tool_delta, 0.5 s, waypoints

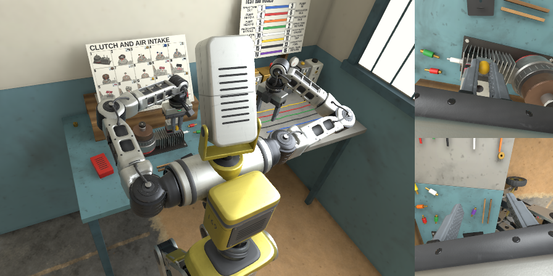R 317 719 939, 0 100 0, 70 0 -72, 70. L -46 812 916, 0 100 0, -90 0 -43, 17. Base. Camera 1696, 7 68 73, 99 -10 0

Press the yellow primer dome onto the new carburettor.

R500500500 L499500504500500500484 B500500500
